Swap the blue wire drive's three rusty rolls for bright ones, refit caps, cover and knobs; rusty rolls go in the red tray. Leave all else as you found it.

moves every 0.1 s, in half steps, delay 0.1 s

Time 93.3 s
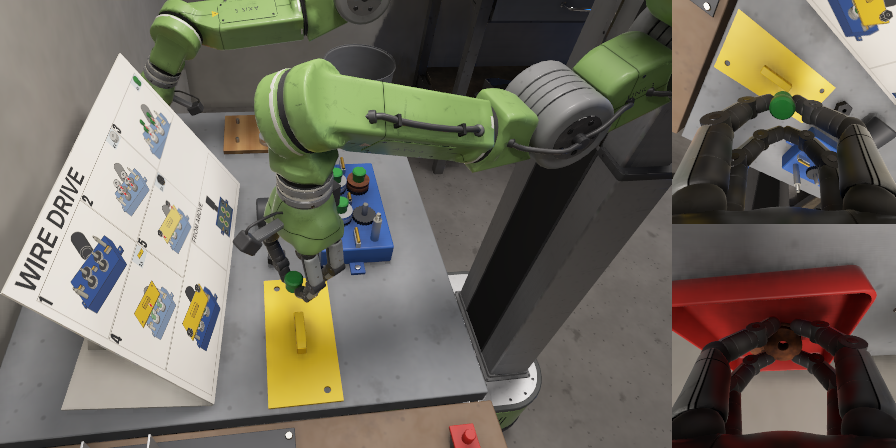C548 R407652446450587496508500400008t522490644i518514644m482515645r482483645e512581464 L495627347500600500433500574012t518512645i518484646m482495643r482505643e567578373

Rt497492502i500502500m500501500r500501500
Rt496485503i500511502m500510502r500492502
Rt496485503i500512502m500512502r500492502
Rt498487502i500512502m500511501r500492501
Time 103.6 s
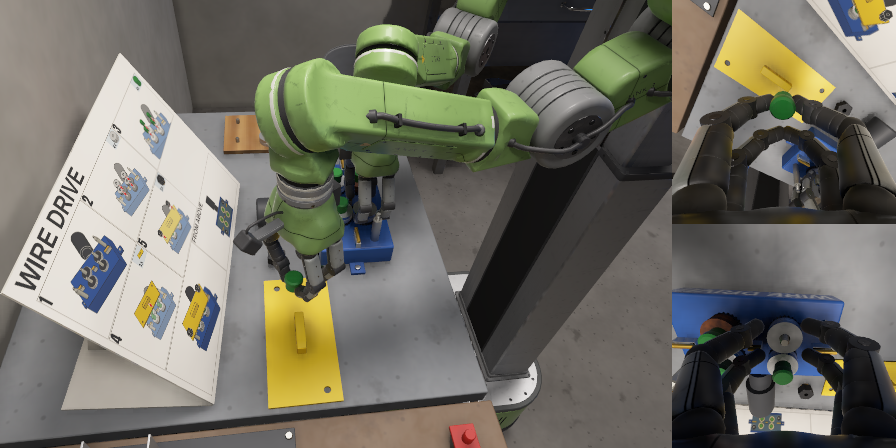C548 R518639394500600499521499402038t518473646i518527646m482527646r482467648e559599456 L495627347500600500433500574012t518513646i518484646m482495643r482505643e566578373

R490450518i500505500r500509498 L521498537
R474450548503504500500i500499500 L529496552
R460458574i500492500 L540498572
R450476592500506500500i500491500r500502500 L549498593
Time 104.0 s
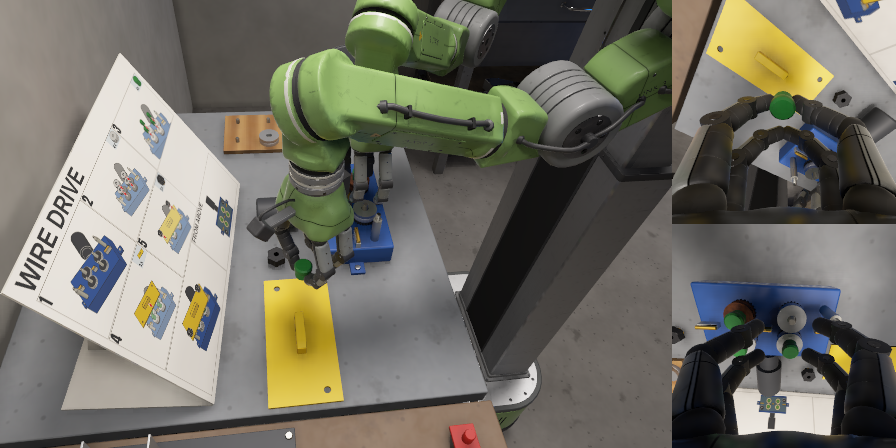C548 R515629398500600500519500402048t518473646i518536647m482527646r482471647e558594456 L499627354500600500433500574012t518513646i518484646m482495643r482505643e572579375

R443490602500508500500 L557498606
R440494602502508501500i500496500 L561500611
R441494601502508501500 L559502610
R441494601502506501500 L559502610
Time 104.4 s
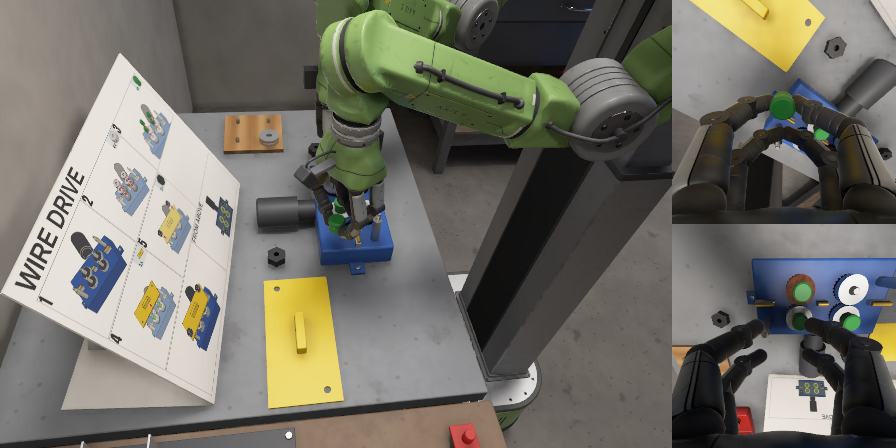C548 R503625419500600499514499401039t518473646i518528647m482527646r482473646e558591465 L510627376499600499433501574012t518513646i518484646m482495643r482505643e586581380

R440492600502506501500 L552510593
R443494599502508501500 L537524565
R448494591502508501500 L521524537
R455494574502508501500 L508512516
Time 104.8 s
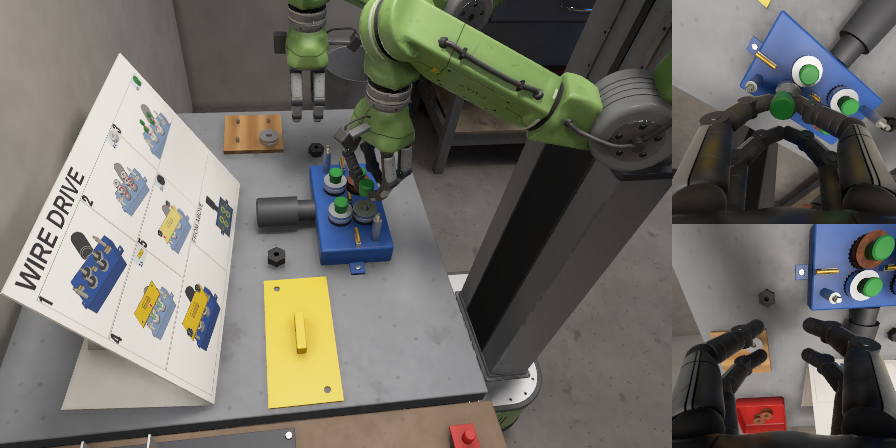C548 R490624441500600499509499400038t518473646i518527647m482527646r482473646e556589470 L521629395500600499433501574012t518513646i518484646m482495643r482505643e594583378

R470496550
R489498522
hold
hold
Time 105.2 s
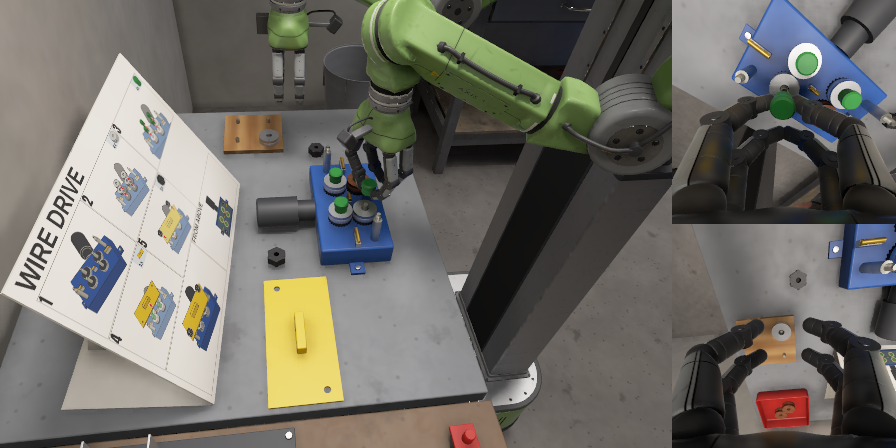C548 R483623452500600499506499400038t518473646i518527647m482527646r482473646e553588472 L522631397500600499433501574012t518513646i518484646m482495643r482505643e594584378

hold
hold
hold
R500500500
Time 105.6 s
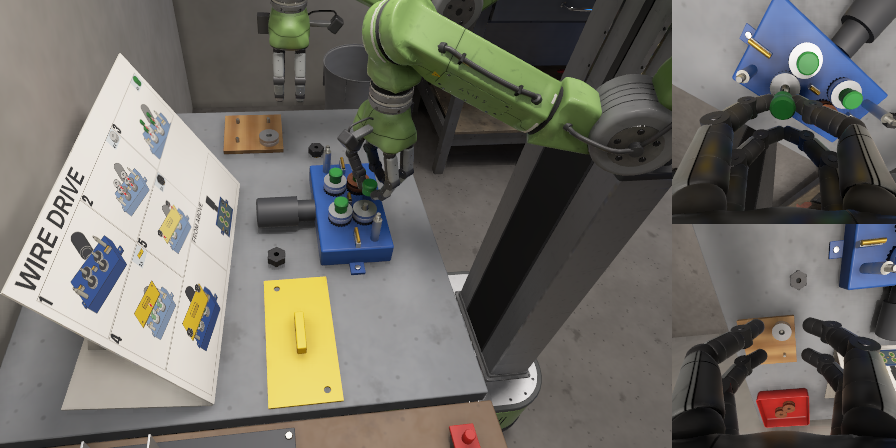C548 R483623452500600500506500400038t518473646i518527647m482527646r482473646e553588472 L522631397500600500433500574012t518513646i518484646m482495643r482505643e594584378

R500500500
hold
hold
L502508501
L502516501
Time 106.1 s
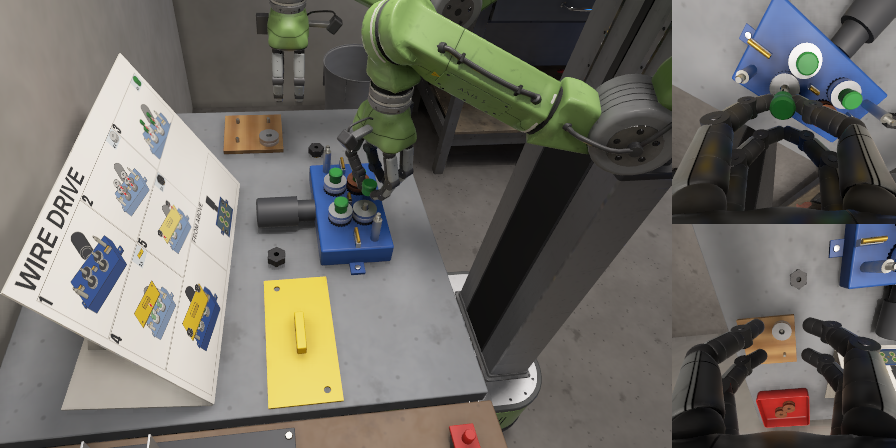C548 R483623452500600500506500400038t518473646i518527647m482527646r482473646e552588472 L522631397500600500433500574012t518513646i518484646m482495643r482505643e594584378

L502518501
L502516501
L502516501
L502516501
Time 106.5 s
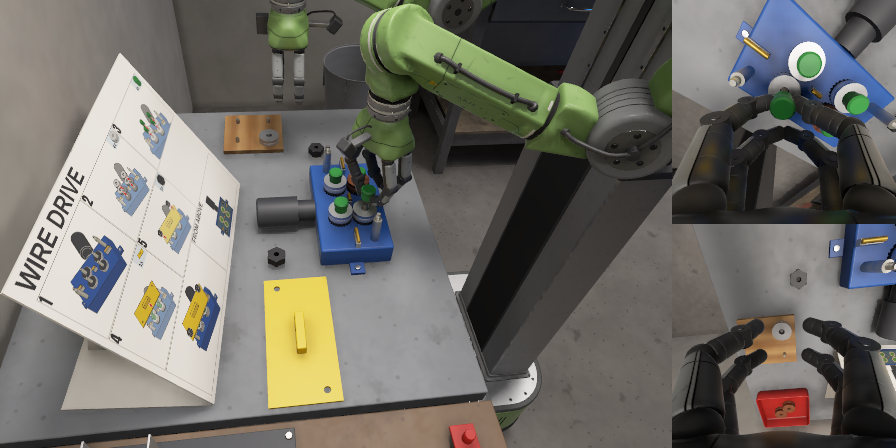C548 R483624452500600500506500400038t518473646i518527647m482527646r482473646e552588472 L522635397500600499433501574012t518513646i518484646m482495643r482505643e595586378

L503516500
L503516500
L503514500
L502508501
